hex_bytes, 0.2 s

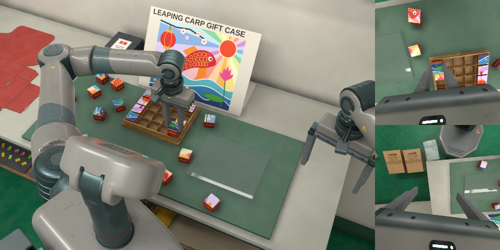R 351 870 598, 0 100 0, -78 0 62, 128. L -53 1040 910, 0 100 0, -91 0 42, 35. Base. Camera 1921, -1 75 66, 100 1 0

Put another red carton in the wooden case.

8008008008008008000007F97FF8AB800800800C30800800800
